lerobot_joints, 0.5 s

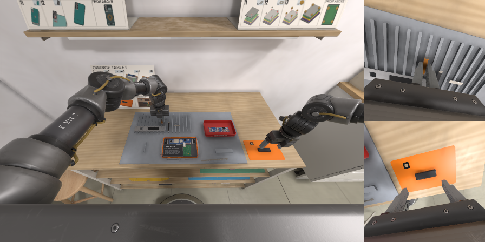R joints 98 66 -124 109 -64 -5 -50, 415 -472 80, 0 0 -100, 1 -100 0, 86. L joints 84 2 -121 50 -61 14 -36, 632 133 29, 1 1 -100, 1 -100 -1, 9. Torso joints 780. Base. Head 0 52. Camera 126 0 668, 61 0 -79, 0 -100 0
{"right_j1.pos": 97.7, "right_j2.pos": 65.9, "right_j3.pos": -123.9, "right_j4.pos": 108.8, "right_j5.pos": -63.6, "right_j6.pos": -5.4, "right_j7.pos": -49.8, "right_grip.pos": 78, "left_j1.pos": 84.4, "left_j2.pos": 2.4, "left_j3.pos": -121.3, "left_j4.pos": 50.4, "left_j5.pos": -61.4, "left_j6.pos": 14.4, "left_j7.pos": -36.0, "left_grip.pos": 8, "t1.pos": 779.7, "forward.pos": 0.0, "left.pos": 0.0, "turn_left.pos": 0.0, "pan.pos": 0.0, "tilt.pos": 52.1}

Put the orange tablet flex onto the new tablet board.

{"right_j1.pos": 97.7, "right_j2.pos": 66.0, "right_j3.pos": -123.9, "right_j4.pos": 108.7, "right_j5.pos": -63.6, "right_j6.pos": -5.4, "right_j7.pos": -49.9, "right_grip.pos": 78, "left_j1.pos": 85.1, "left_j2.pos": 2.8, "left_j3.pos": -113.7, "left_j4.pos": 72.4, "left_j5.pos": -65.9, "left_j6.pos": 1.9, "left_j7.pos": -18.3, "left_grip.pos": 7, "t1.pos": 779.7, "forward.pos": 0.0, "left.pos": 0.0, "turn_left.pos": 0.0, "pan.pos": 0.0, "tilt.pos": 52.0}
